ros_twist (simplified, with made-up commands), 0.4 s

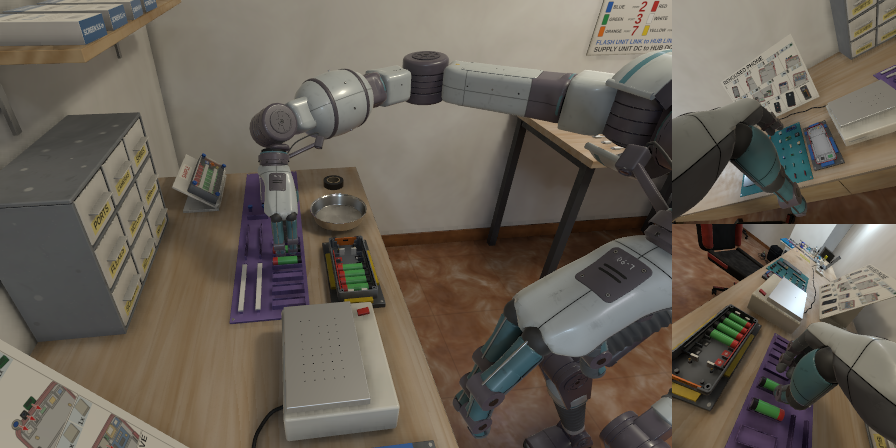R 796 -375 75, 0 -4 -100, 26 96 -4, 21, tips 21 37 153, 33 79 155, 9 78 154. L 666 188 270, 0 0 -100, -100 0 0, 119, tips 22 14 152, 30 -130 154, 6 -130 154. Base. Camera 925 360 621, -26 -79 -56, -95 31 0

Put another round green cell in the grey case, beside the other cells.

right_twist: {linear: {x: 0.005, y: -0.004, z: -0.002}, angular: {x: 0.06, y: -0.01, z: 0.13}}
right_gripper: {position: 0.021}
right_thumb: {thumb_x: 0.000, thumb_y: 0.000, thumb_z: 0.000}
right_index: {index_x: 0.000, index_y: 0.000, index_z: 0.000}
right_middle: {middle_x: 0.000, middle_y: 0.000, middle_z: 0.000}
left_twist: {linear: {x: 0.000, y: 0.000, z: 0.000}, angular: {x: 0.00, y: 0.00, z: 0.00}}
left_gripper: {position: 0.119}
left_thumb: {thumb_x: 0.000, thumb_y: 0.000, thumb_z: 0.000}
left_index: {index_x: 0.000, index_y: 0.000, index_z: 0.000}
left_middle: {middle_x: 0.000, middle_y: 0.000, middle_z: 0.000}
cmd_vel: {linear: {x: 0.000, y: 0.000}, angular: {z: 0.000}}
